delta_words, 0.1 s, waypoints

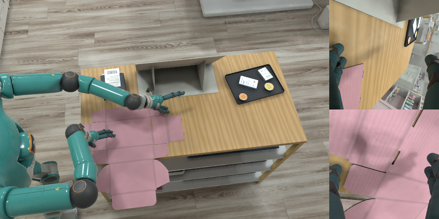R -290 1345 534, 24 95 18, 76 -30 58, 126, tips 0 -77 145, 12 74 147, -12 74 147. L 57 1310 741, 79 54 30, 50 -84 18, 126, tips 0 75 146, 12 -70 148, -12 -70 148. Base. Camera 2203, 1 88 47, 100 -1 0

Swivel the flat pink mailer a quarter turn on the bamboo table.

R right 3 up 2 away 4 tipaway 1 tipright 2t500502501i500500500m500500500 L left 9 near 3 tipright 1t500500500i500494498m500493498 B500500500
